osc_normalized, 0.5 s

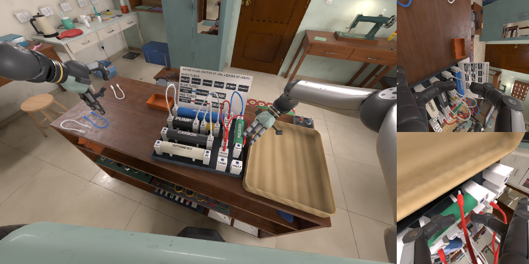R 596 -182 908, -32 62 -72, -77 27 58, 24, tips 0 -22 129, 23 101 131, 0 20 130, -23 103 129. L 578 395 1167, 71 -20 -68, 62 -29 73, 23, tips 0 21 129, 23 -102 129, 0 -20 131, -23 -103 129. Base. Head 6 50. Camera 134 10 1475, 63 6 -77, 10 -100 0

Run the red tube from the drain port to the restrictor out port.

[0.000, 0.048, -0.022, -0.001, 0.006, 0.004, 0.62, 0.000, 0.000, 0.000, 0.000, 0.000, 0.000, 0.000, 0.000, 0.000, 0.000, 0.000, 0.000, -0.004, -0.004, 0.004, 0.000, 0.000, 0.000, 0.63, 0.000, 0.000, 0.000, 0.000, 0.000, 0.000, 0.000, 0.000, 0.000, 0.000, 0.000, 0.000, 0.000, 0.000, 0.000, 0.000, 0.000]
